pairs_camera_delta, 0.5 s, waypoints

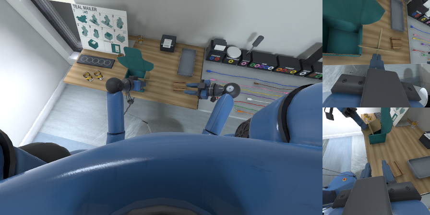R 152 -109 695, -79 -14 60, 32 -93 21, 34. L -109 -143 732, 45 -21 87, 89 21 -41, 1. Base. Camera 1562, 0 -37 -93

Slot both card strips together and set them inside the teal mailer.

R: position x=+60 y=+10 z=+12 rotation rx=-18.2 ry=+20.0 rz=+19.8 | L: position x=-56 y=-31 z=+20 rotation rx=-9.0 ry=-14.6 rz=+2.3 grip=-1 | base forward=+0 left=+0 turn_left=+0.0
